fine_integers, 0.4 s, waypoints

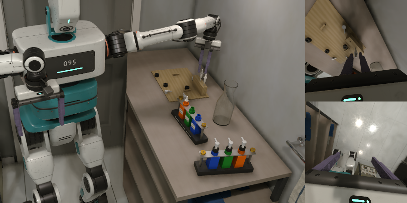R 333 -168 257, 0 0 -100, 0 -100 0, 128. L 60 739 128, 24 -20 -95, 64 76 0, 23. Base. Camera 1310 -381 1088, -67 45 -58, 49 87 10
33250,-16813,25722,-31410,6,-2,12800,5963,73936,12795,9741,26685,-1614,2296,0,0,0

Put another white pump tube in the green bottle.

33250,-16812,25721,-31410,5,0,12800,6036,73917,12777,9742,26683,-1611,796,-2,1,2
